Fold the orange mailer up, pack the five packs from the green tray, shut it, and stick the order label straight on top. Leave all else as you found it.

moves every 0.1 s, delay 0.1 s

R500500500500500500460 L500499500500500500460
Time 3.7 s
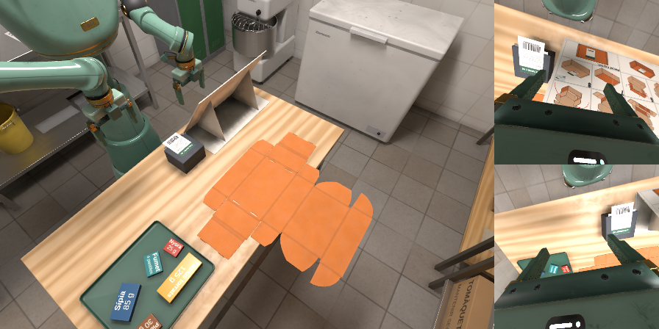C555 R401662398500600500557500582110e339582369 L447677461499600500557500582110e399618513

R500496500500500500460 L501490501500500500460
R499491500500500500460 L502476502500500500460e500500500
R499487500500500500460 L505465503e503499499
R500484501500500500460 L508459503e507498495
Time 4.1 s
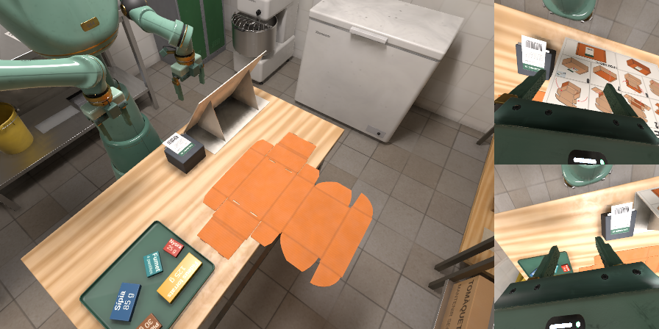C555 R401659398500600500557500582038e338581368 L448668461500600500557500582102e399618513

R501485499500500500462 L517460503500500500460e512495488
R502488497 L529466502501500500460e519491483
R503491496 L538477502501500500460
R503493496 L544487501500500500467
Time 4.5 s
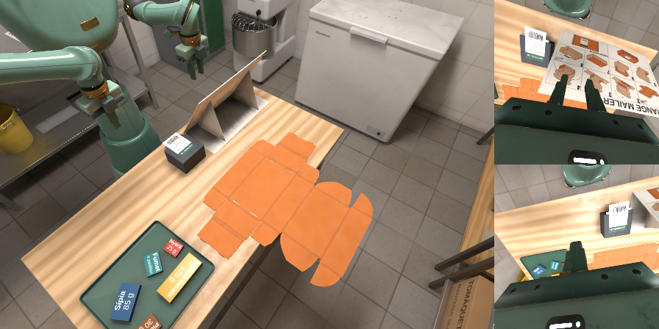C555 R402653396500600500557500582000e338578367 L462654462500600500557500582008e407615508

R502495497 L542493502
R501496498 L536494502
R500497498 L524496502
L510498501
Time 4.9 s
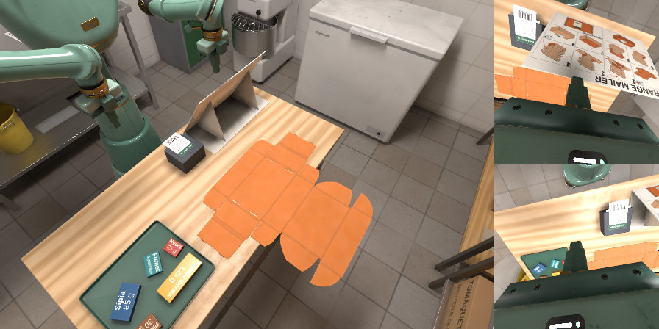C555 R402652395500600500557500582000e338577366 L475652463499600500557500582000e420609506

L502499500
hold
hold
hold
B499503498
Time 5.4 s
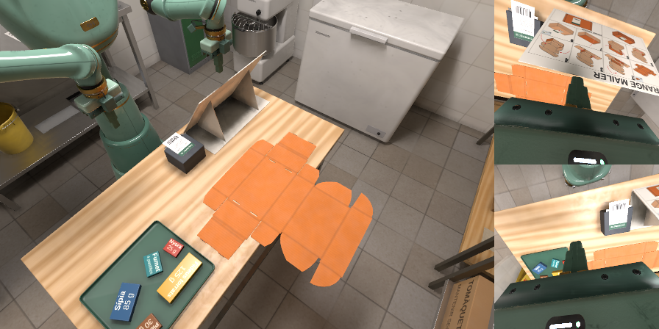C555 R402652395500600500557500582000e338577366 L476652463500600500557500582000e420609507

B498505497
B497507495
B496510494
B494513492
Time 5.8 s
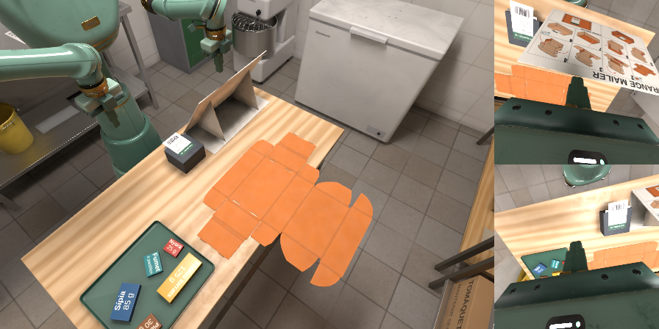C555 R402652397500600500558500581000e338577370 L476652464500600500558500581000e421609509

B493516490
B493518489
B492520488
B491522486
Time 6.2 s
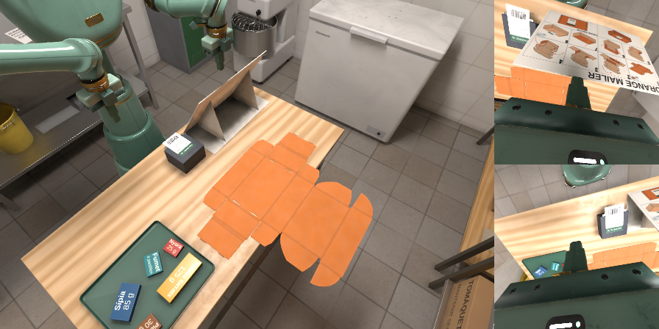C555 R401652404500600500561500579000e336577378 L477652468500600500561500579000e424609515

B490524485
B489527484
B488529482
B487532480
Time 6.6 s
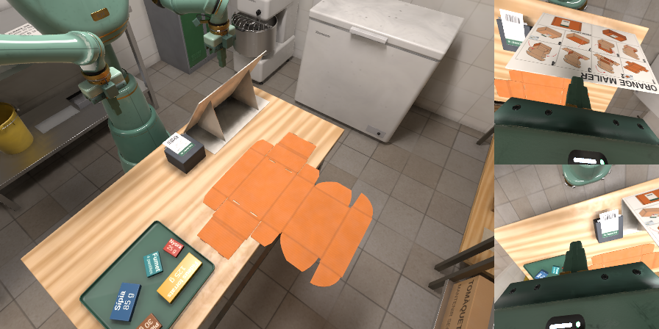C555 R400652412500600500564500577000e333577391 L479652473500600500564500577000e428609523

B487533480
B486535479
B485537477
B485538476
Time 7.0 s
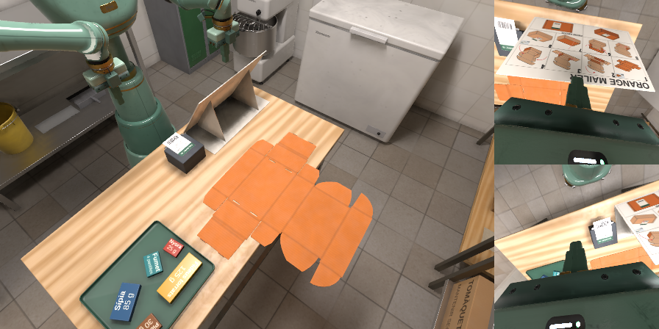C555 R399652426500600500570500572000e331577408 L482652481500600500570500572000e434609534

B484540476
B484541475
B483543474
B483543473
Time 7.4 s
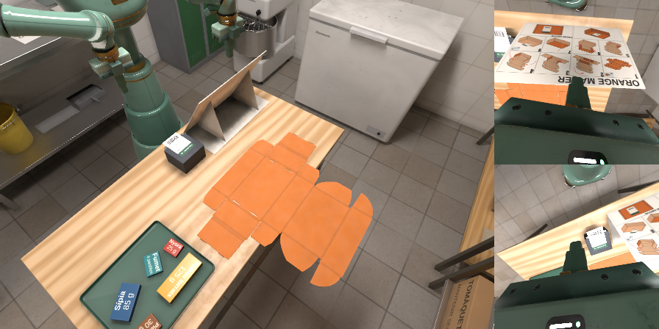C555 R398652440500600500574500567000e330577428 L485652489500600500574500567000e442609546

B483544472
B482545472
B482546472
B481548471
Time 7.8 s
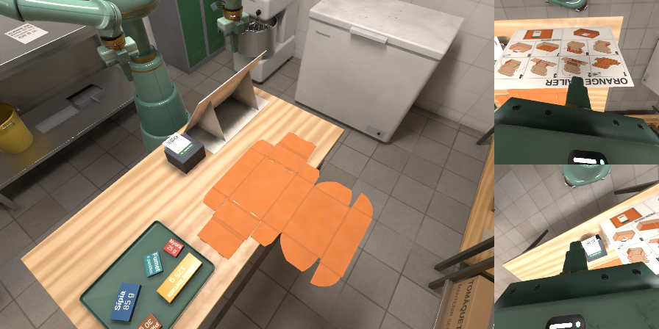C555 R400652458500600500580500560000e330577451 L491652499500600500580500559000e452609558

B481548471
B481548471
B481548471
B482547471
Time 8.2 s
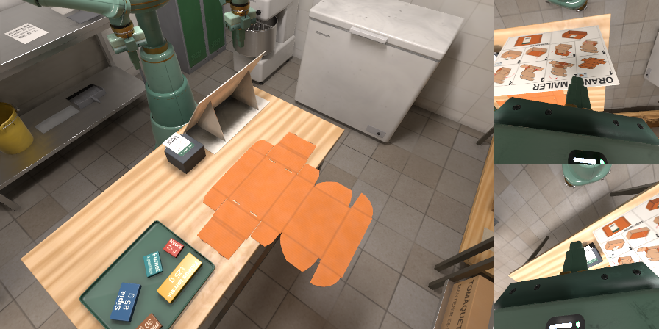C555 R403652473500600500585500553000e333577474 L497652507500600500585500553000e464609570

B482548470
B481548470
B481548471
B482546472
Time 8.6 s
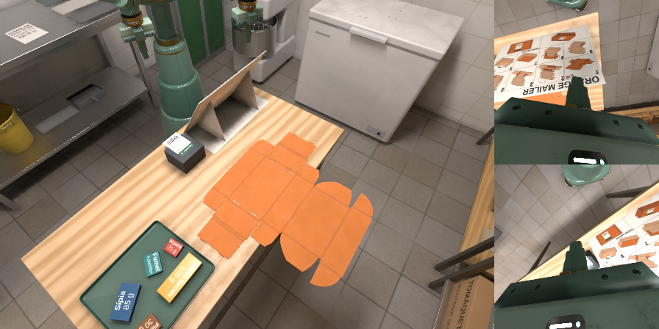C555 R407652490500600500589500545000e338577497 L503652515500600500589500545000e477609581

B482546472
B482545472
B482544473
B483544473
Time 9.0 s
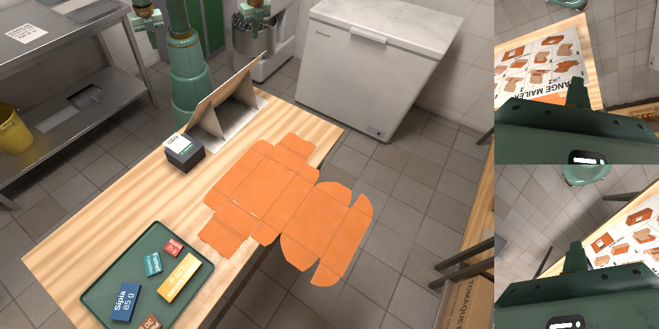C555 R412652506500600500593500538000e344577519 L511652522500600500593500537000e490609591

B483542474
B484541475
B485540476
B485538477
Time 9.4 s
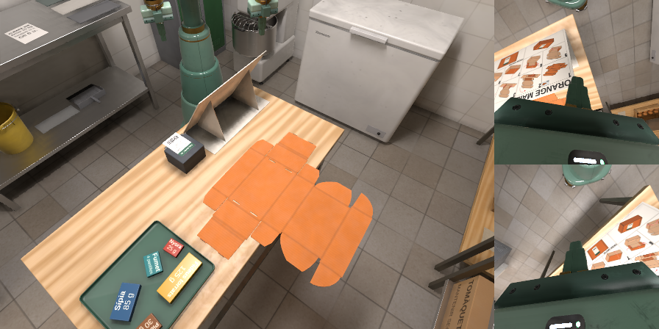C555 R419652520500600500595500530000e351577538 L518652529500600500595500530000e502609598

B485536478
B486534479
B487532480
B488531481
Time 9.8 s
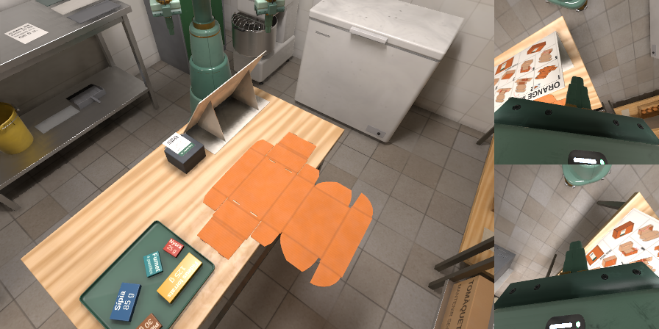C555 R425652532500600500597500524000e358577554 L525652534500600500597500524000e513609604

B488529482
B489526484
B490524485
B491522486
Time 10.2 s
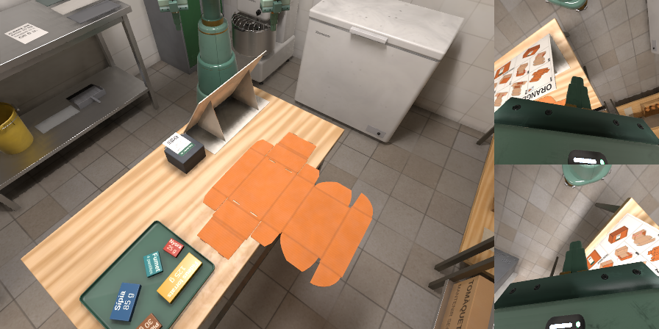C555 R430652540500600500598500519000e365577565 L530652537500600500598500519000e522609608

B492519488
B493517490
R500500500 B494515491
B495512492
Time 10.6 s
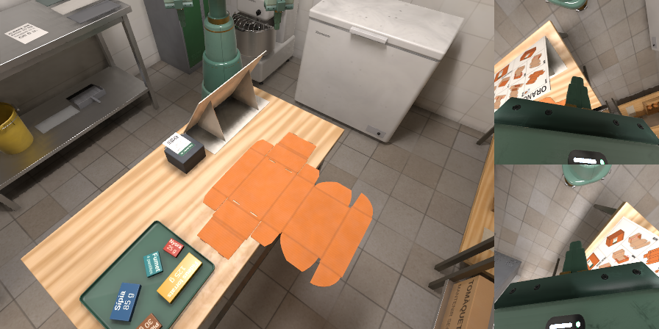C555 R434652546500600500599500515000e369577573 L534652540500600500599500515000e527609610

B496509494
B497507496
B498505497
hold
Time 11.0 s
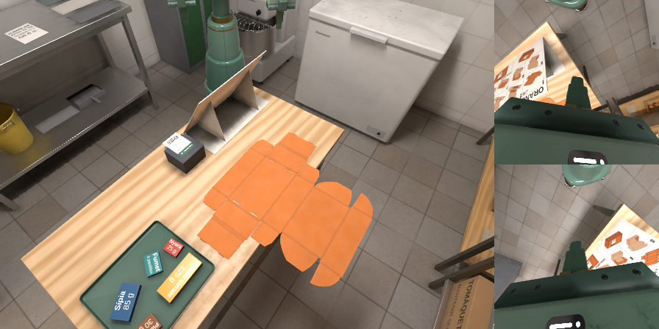C555 R436652549500600500599500514000e371577576 L535652541500600500599500513000e530609611

B500502499
B501504497
B501508494
B501512492
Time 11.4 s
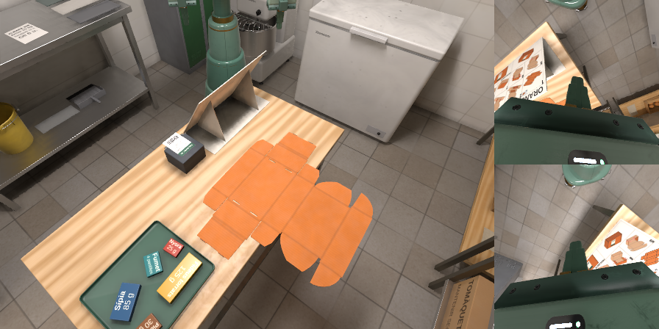C555 R436652549500600500599500513000e373577577 L536652540500600500599500513000e532609611

B501516490
B501519487
B502523484
B502527482
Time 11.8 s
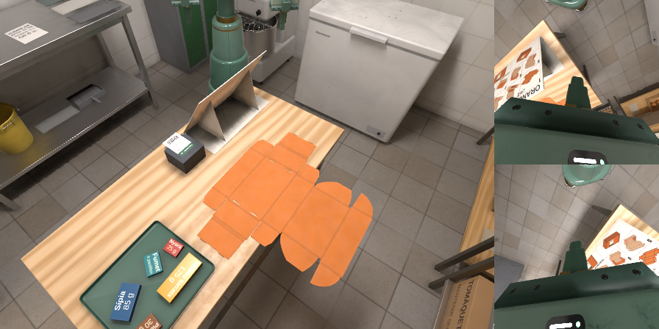C555 R441652551500600500600500509000e378577581 L540652538500600500600500509000e538609608

B502530480
B503532478
B503536476
B503539474
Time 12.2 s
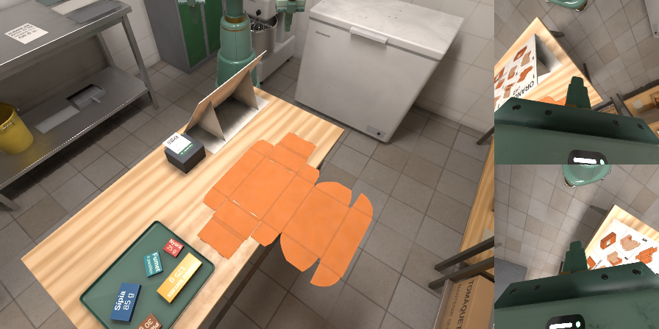C555 R448652553500600500600500503000e388577588 L546652534500600500600500503000e550609604

B504542472
B504544470
B504547469
B505549467
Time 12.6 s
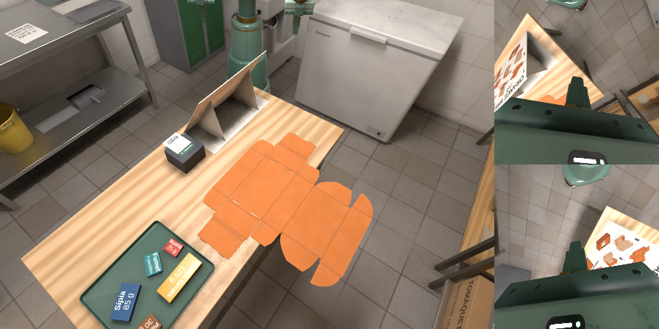C555 R458652555500600500600500494000e402577596 L554652528500600500600500494000e564609598

B505551466
B505553464
B505555463
B505556463
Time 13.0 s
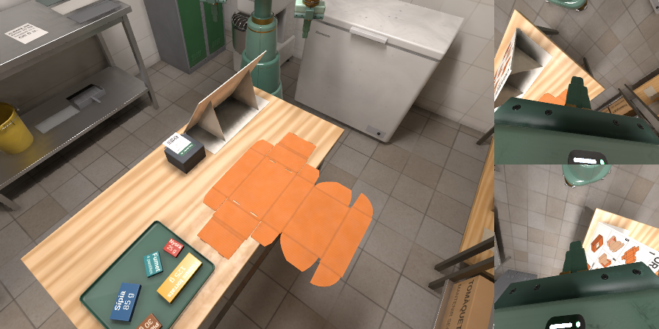C555 R471652557500600500599500484000e420577603 L563652520500600500599500483000e581609588

B506558461
B506559460
B506560460
B506559460
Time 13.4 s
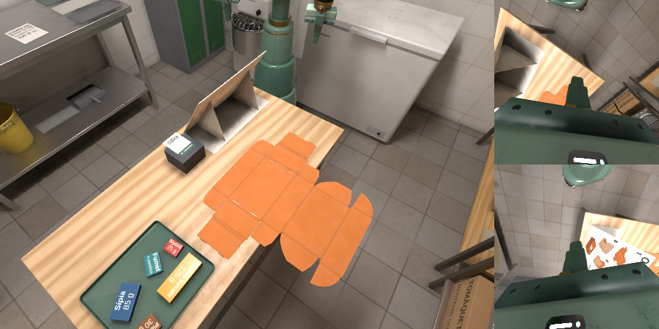C555 R485652558500600500596500472000e440577609 L573652510500600500596500472000e599609574

B506560459
B506560459
B506560459
B506560460
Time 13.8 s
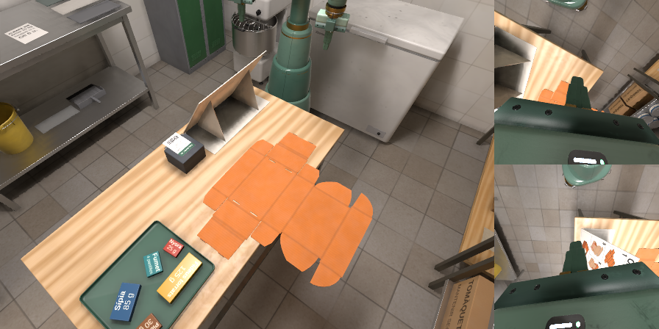C555 R500652556500600500592500460000e462577613 L581652498500600500592500460000e615609559

B506561460
B506559460
B505557461
B505556462
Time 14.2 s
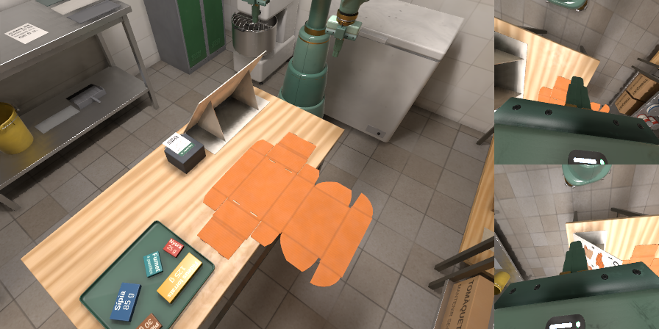C555 R515652553500600500586500450000e483577614 L588652485500600500586500449000e629609542

B505556463
B505554464
B505552465
B505549467
